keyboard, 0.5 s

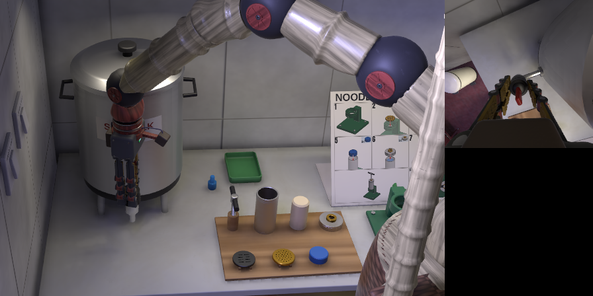R -170 1037 1293, 0 100 0, 21 0 98, 39. Camera 1199, 2 57 82, 100 -4 0

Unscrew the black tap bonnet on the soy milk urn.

> r4 q34 x9
